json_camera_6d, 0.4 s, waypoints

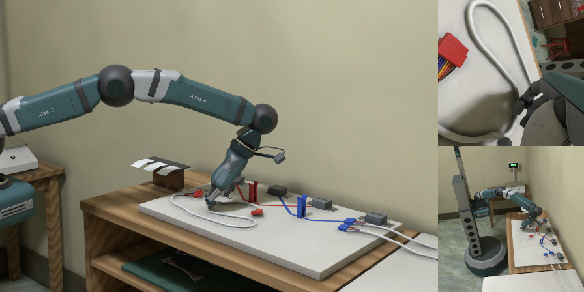R -1 139 1425, -22 72 65, -63 40 -66, 22, tips 16 21 106, 17 73 108, 6 44 74. Base. Camera 505, 2 -97 -24
{"arm": {"position": [-0.001, 0.139, 1.425], "rotation": [0.742, 0.559, -0.370, -0.633, 0.403, -0.661], "gripper": 0.022, "thumb": [0.016, 0.021, 0.106], "index": [0.017, 0.073, 0.108], "middle": [0.006, 0.044, 0.074]}, "base": [0.000, 0.000, 0.000]}

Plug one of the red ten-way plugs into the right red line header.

{"arm": {"position": [0.013, 0.107, 1.406], "rotation": [0.913, 0.369, -0.175, -0.388, 0.647, -0.656], "gripper": 0.024, "thumb": [0.016, 0.019, 0.106], "index": [0.016, 0.074, 0.108], "middle": [0.006, 0.044, 0.074]}, "base": [0.000, 0.000, 0.000]}
